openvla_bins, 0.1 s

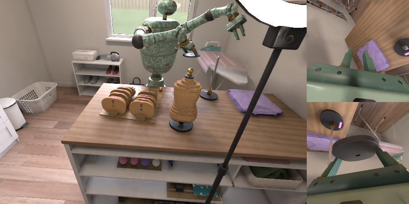R 295 -371 1217, 54 48 69, -54 -43 72, 100. L 570 -431 1029, 20 96 -20, -44 27 86, 30. Base. Camera 1443, 5 -84 -53

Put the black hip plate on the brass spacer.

141 125 122 129 141 136 203 128 128 128 128 128 128 70 128 128 128
